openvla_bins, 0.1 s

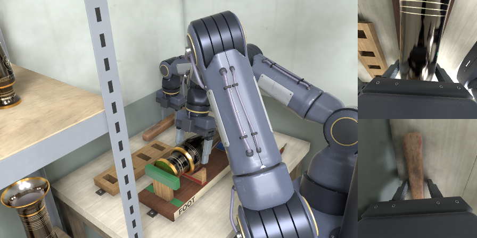R -33 5 1331, -3 85 53, 80 34 -49, 54. L 37 101 979, -11 95 28, 75 27 -60, 87. Camera 653, -6 -88 -48

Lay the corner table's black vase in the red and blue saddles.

128 128 128 128 128 128 124 128 130 129 128 128 128 178
